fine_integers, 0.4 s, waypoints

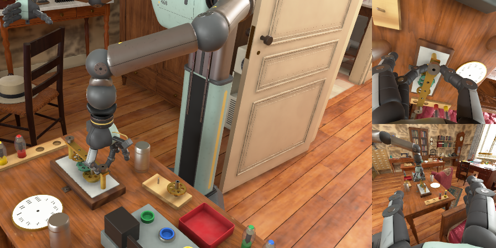R 536 -347 358, 41 91 -7, 91 -40 8, 126, tips 0 -75 145, 23 74 147, 0 74 147, -23 74 147. L 630 268 116, 0 -1 -100, 98 22 0, 21, tips 0 20 144, 23 -78 144, 0 -19 146, -23 -86 142. Base. Camera 1090 978 791, -64 -57 -52, -71 70 10
53592,-34698,35752,-15485,-10974,-15242,12610,0,-7530,14509,2303,7364,14674,0,7364,14674,-2303,7364,14674,62952,26785,11620,19630,24464,-119,2095,0,2000,14439,2303,-7845,14441,0,-1866,14607,-2303,-8621,14176,0,0,0

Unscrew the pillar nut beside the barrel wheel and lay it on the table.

53567,-34712,35755,-15485,-10978,-15244,12610,0,-7529,14510,2303,7361,14675,0,7361,14675,-2303,7361,14675,62950,26799,11731,7356,30531,-117,649,0,291,13751,2303,-7845,14431,0,691,13476,-2303,-8677,14144,16,-12,0
